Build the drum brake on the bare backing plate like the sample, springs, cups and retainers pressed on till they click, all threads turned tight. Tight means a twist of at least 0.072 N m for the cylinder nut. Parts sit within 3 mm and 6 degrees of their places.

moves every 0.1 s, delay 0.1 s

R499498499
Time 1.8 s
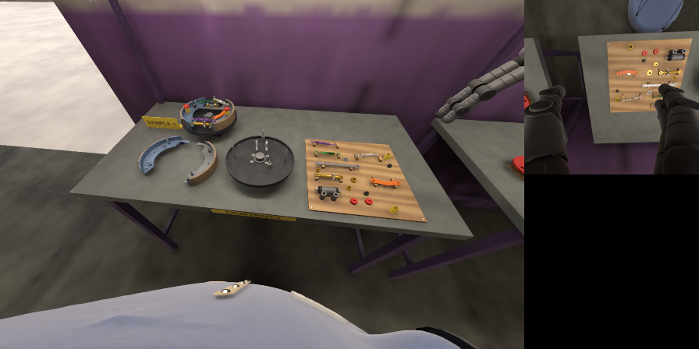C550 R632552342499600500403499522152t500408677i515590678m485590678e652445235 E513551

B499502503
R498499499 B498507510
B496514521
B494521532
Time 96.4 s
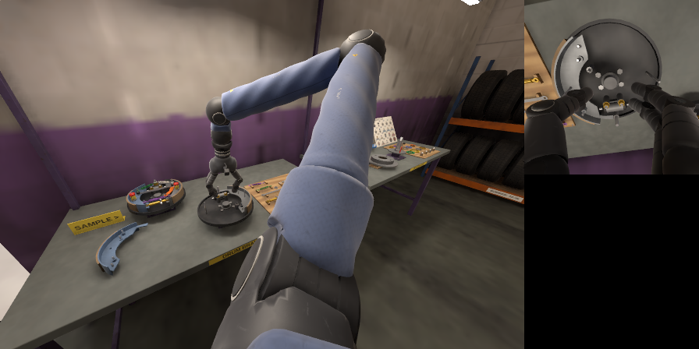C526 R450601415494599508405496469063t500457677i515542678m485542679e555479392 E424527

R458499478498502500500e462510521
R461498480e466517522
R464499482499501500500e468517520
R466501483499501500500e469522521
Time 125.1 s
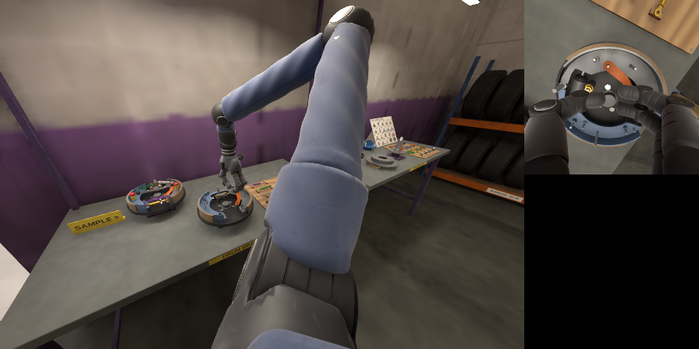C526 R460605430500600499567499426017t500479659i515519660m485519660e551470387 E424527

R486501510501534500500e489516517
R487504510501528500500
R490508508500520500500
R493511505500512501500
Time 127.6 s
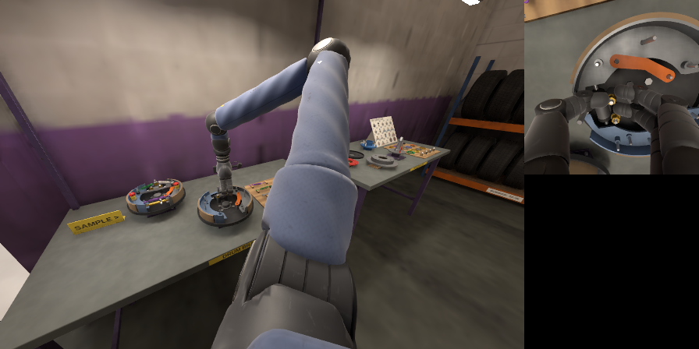C526 R454615435500600499527499404004t500485660i515511660m485513661e545480397 E424527

Rt500504497i500498498m500496497
R501499499t500512493i500493495m500490494
Rt500518488i500489492m500484491
Rt500519487i500489493m500482490
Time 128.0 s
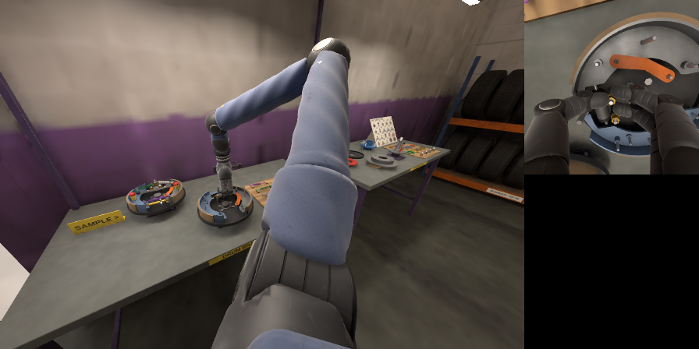C526 R454616435500600499527499404002t500485659i515507658m485513661e545480397 E424527

Rt500520487i500492496m500480489
hold
Rt500520486m500479488
R501499497500503500500t500520486i500495497m500478488
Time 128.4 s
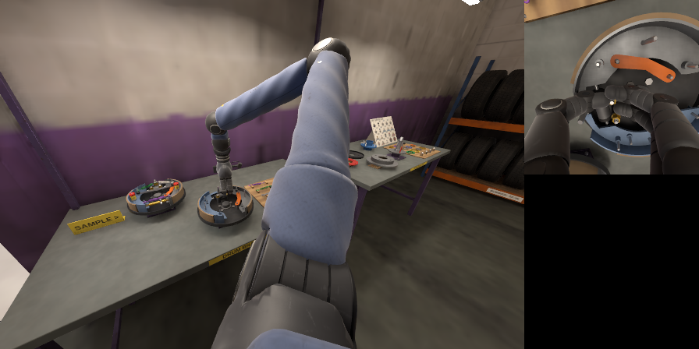C526 R454615435500600499527499404000t500487659i515499655m485514661e545480397 E424527

R502499497500506500500
R502499497500511500500
R502500497500515500500
R501500497500517500500
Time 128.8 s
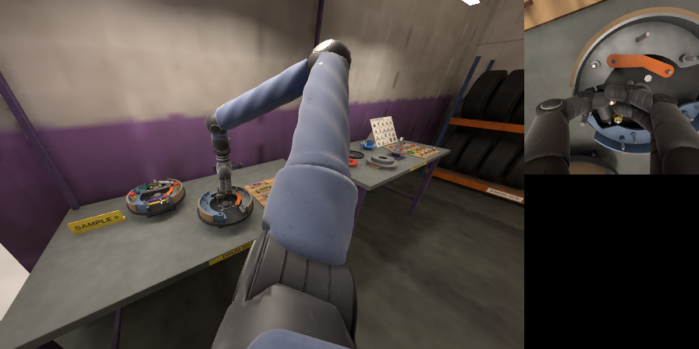C526 R454615435500600499512499401000t500487659i515499655m485514662e547482397 E424527

R501500496500517500500
R501500496501517500500
R501500496501517500500
R501500496500517500500
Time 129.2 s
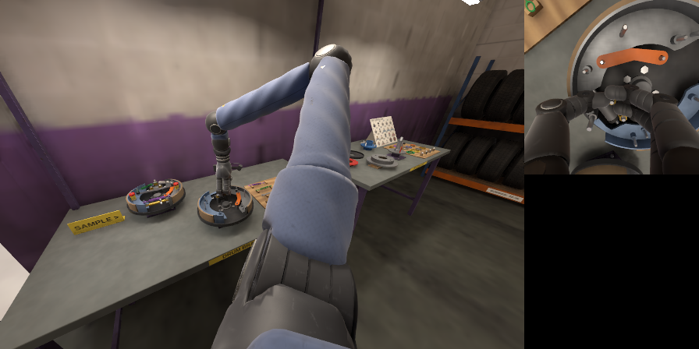C526 R454615435500600500488500401000t500487660i515499655m485514662e548484398 E424527

R501500496500517500500
R501500496500518500500
R501500496500517500500
R501498499500495500500
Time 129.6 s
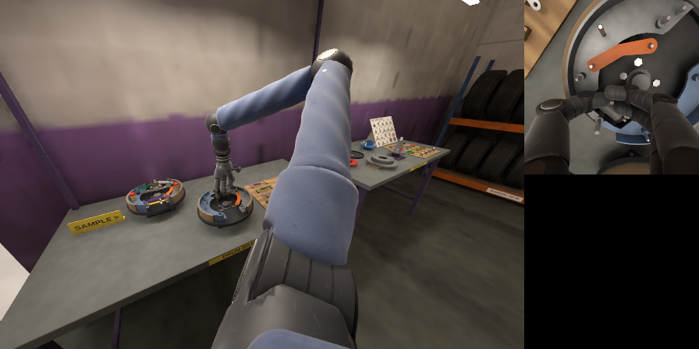C526 R453615434500600500464500407000t500487659i515499655m485514662e549487399 E424527

hold
Rt500521485i500494496m500477486
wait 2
Rt500513492i500496498m500485492
Rt500502499i500499500m500497499
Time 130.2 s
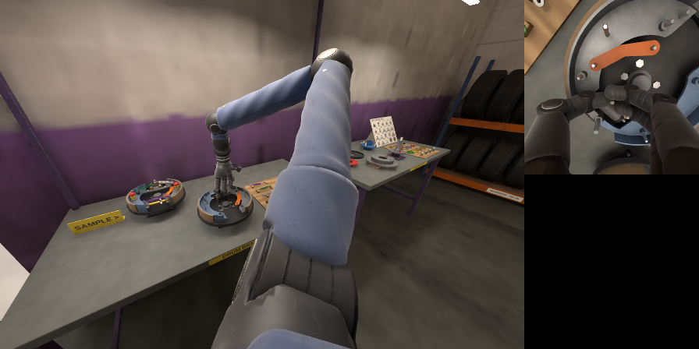C526 R454615435500600500473500404000t500487660i515500656m485514662e549486399 E424527

Rt500499500i500501500m500501500
Rt500497500i500503500m500503500
Rt500496500i500504500m500505500
Rt500493499i500512501m500507499
Rt500496499i500513503m500502499
Ri500511503m500500498
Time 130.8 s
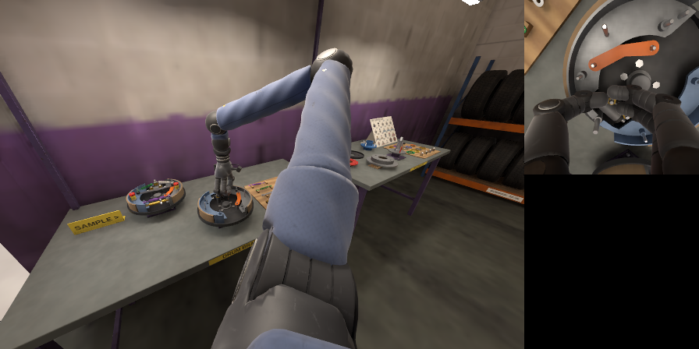C526 R454615434500600500473500404007t500483660i515505656m485519662e549486399 E424527

Ri500507503m500498499
hold
R500495499
R500487499
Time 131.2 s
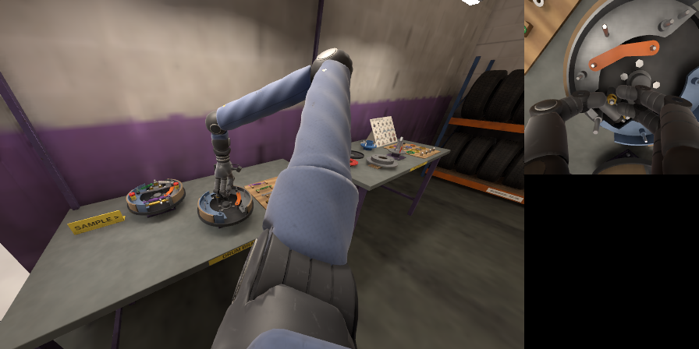C526 R454615434500600500473500404014t500480659i515516659m485518660e549486399 E424527

R498479497501497500500
R493475493502490500500
R487479490504483499500
R482491488504480499500
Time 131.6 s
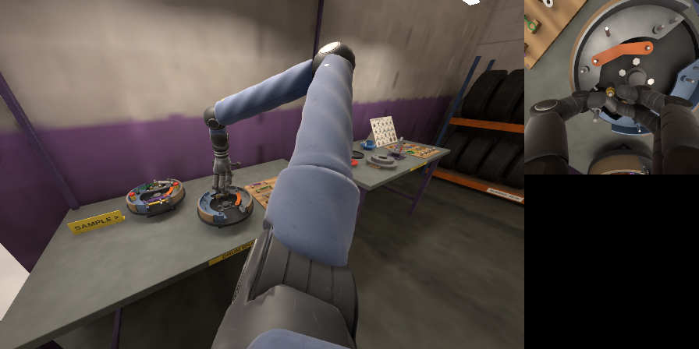C526 R452608433500600501480501402014t500480659i515517659m485518660e549482396 E424527

R483504488504482499500
R489512492502488500500
R496512496501494501500
hold
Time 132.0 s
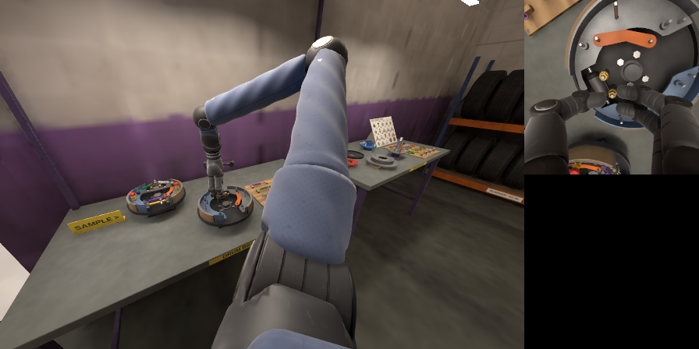C526 R446609430500600506505506400014t500480659i515517660m485518660e543480397 E424527

R501499498
R500497498
hold
hold
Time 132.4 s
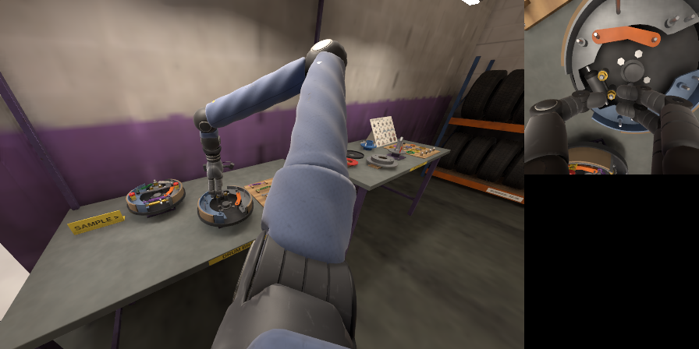C526 R445611429499600507506507400014t500480659i515517660m485518660e543481398 E424527

R500502500
R500505500500499500500
R501508500
R501508499500499500500
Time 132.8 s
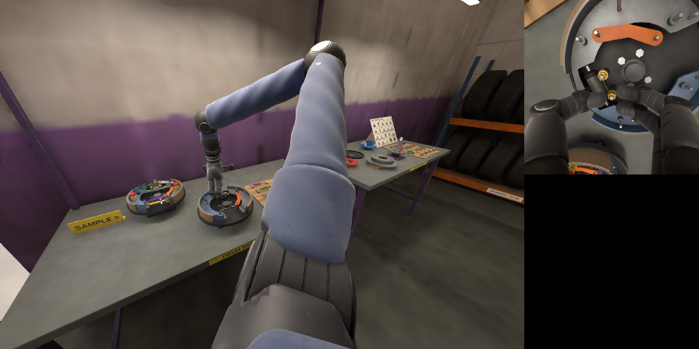C526 R445613430499600506507507400014t500480659i515517660m485518660e543483399 E424527

R501506499
R501504498
hold
hold
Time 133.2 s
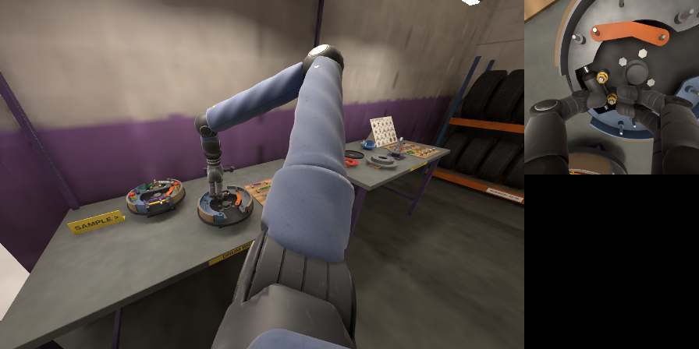C526 R445615430499600506508506400014t500480659i515517660m485518660e543484400 E424527

hold
Rt500506500i500496501m500495500
hold
Rt500505499i500495500m500494499
Rt500504500i500495500m500494500
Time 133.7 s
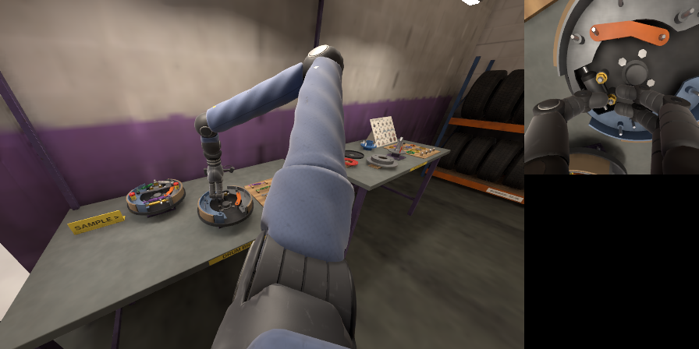C526 R445616430499600506508506400007t500485659i515514660m485515661e543484400 E424527

R501499499t500499500i500495500m500499500
Ri500495500
Rt500507495i500496497m500493496
Rt500514491i500491494m500487493
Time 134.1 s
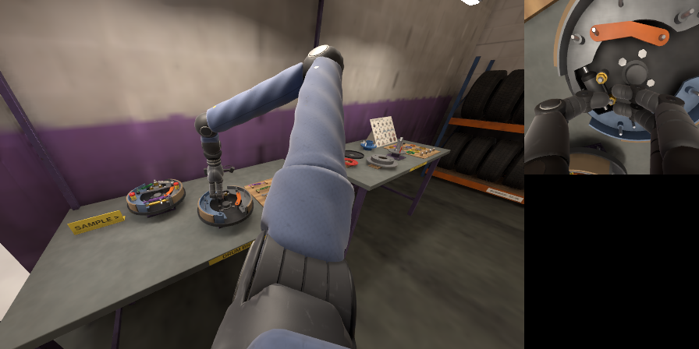C526 R445616430499600506508506400004t500485659i515509660m485513661e543484400 E424527

Rt500519487i500488491m500483490
Rm500482489
Rt500520487i500493497m500479489
hold
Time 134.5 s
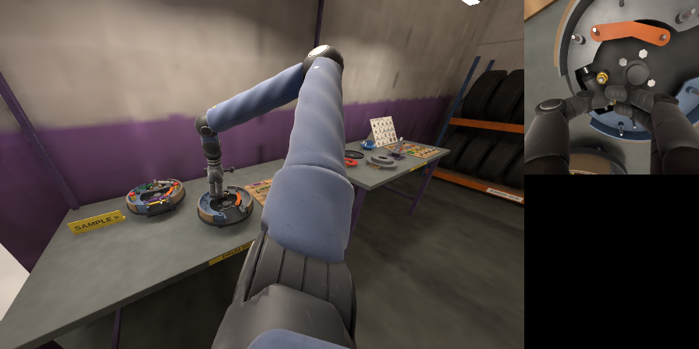C526 R445616430499600506508506400000t500487659i515500654m485514661e543484400 E424527

R500499498501501500500t500520486m500478488
R500499498501504500500t500521485i500494496
R500499498500509500500
R500499497500514500500
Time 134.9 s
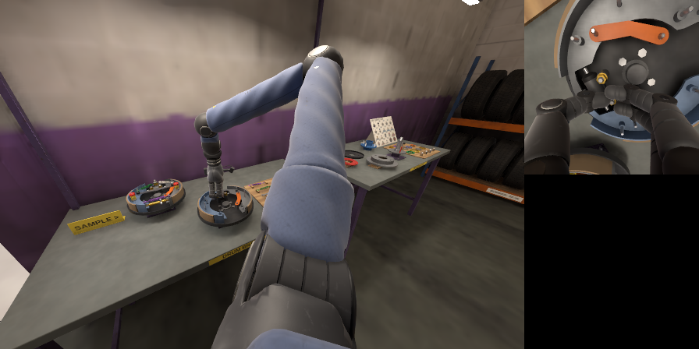C526 R445615430500600507501507400000t500487659i515499655m485515662e542484400 E424527

R500499497500517500500
R500499497500519500500e496505504
R500499497500519500500
R500499497501519500500
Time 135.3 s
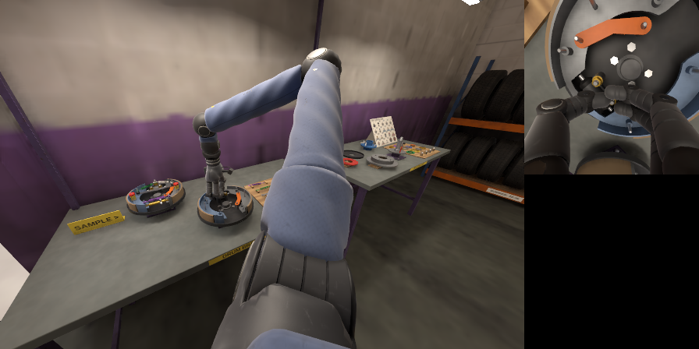C526 R445615430502600506475506403000t500487659i515499655m485515662e541486401 E424527

R500499497500519500500
R499499497500519500500
R499499497500519500500
R499500497500518500500
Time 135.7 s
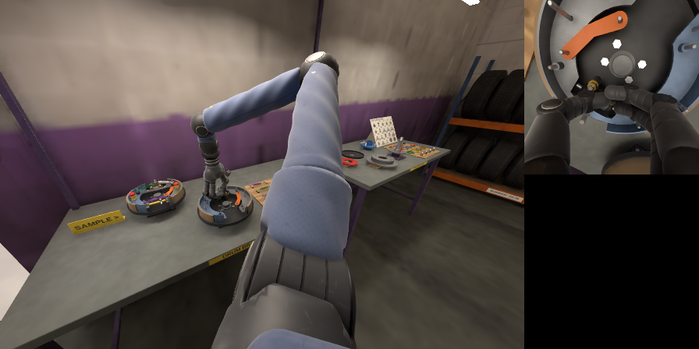C526 R445615429504600506452507413000t500487659i515499655m485515662e541487402 E424527

R499500497500514500500
R499499497501507500500
hold
hold
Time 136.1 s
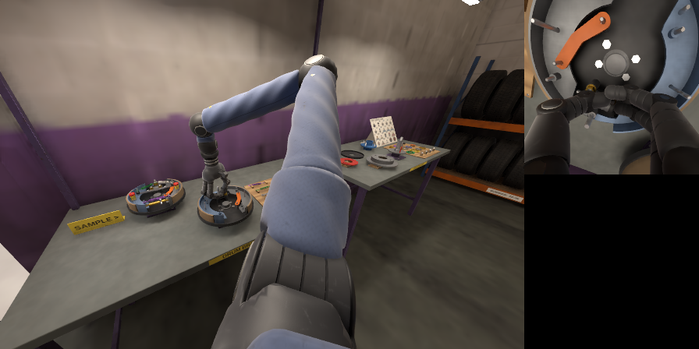C526 R445615429505600505439507421000t500487660i515499655m485515662e540489403 E424527

R501498499
Rt500520486m500477487
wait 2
Rt500518488m500479489
Rt500508496i500497499m500491496
Rt500499500i500501500m500501500
R500499498t500498500i500502500m500502500
Rt500496500i500503500m500504500
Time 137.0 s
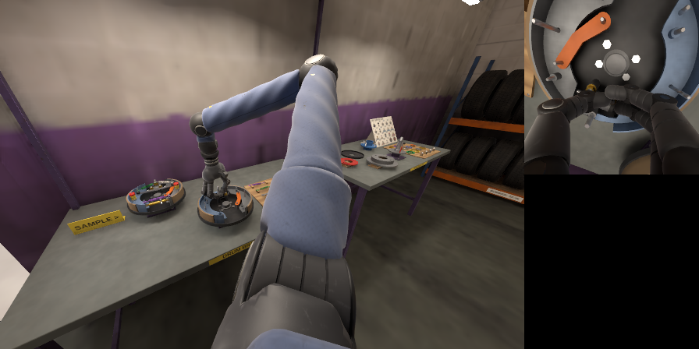C526 R445615429504600505439507421000t500487660i515500656m485515662e541489403 E424527

Rt500495500i500504500m500505500
Rt500494499i500513502m500505499
Ri500513503m500501499
Rt500497499i500511503m500498499
